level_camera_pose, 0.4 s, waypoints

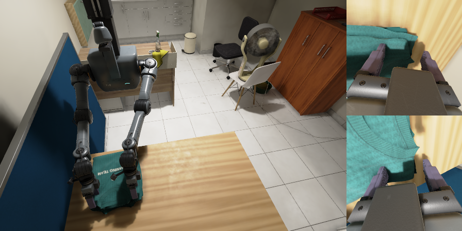R -416 971 262, 9 90 -43, 19 -44 -88, 76. L -205 972 309, 9 90 -43, 19 -44 -88, 77. Base. Camera 1838, 1 75 67, 100 -1 0
R396743315509590457519456412076 L449743327509590457519456412077 B500500500

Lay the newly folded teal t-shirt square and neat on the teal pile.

R396740315509589455519454413076 L449740327510589456518454413077
